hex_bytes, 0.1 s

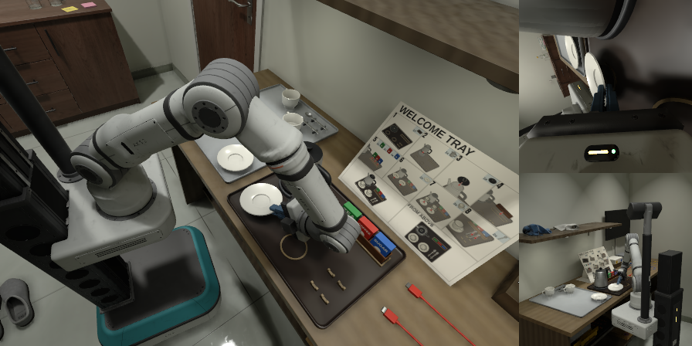R 82 633 407, -55 58 60, 39 81 -43, 3. Base. Camera 682, 4 76 65, 100 -6 0

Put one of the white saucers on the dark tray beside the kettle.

8008178108068077F9FFF800800800
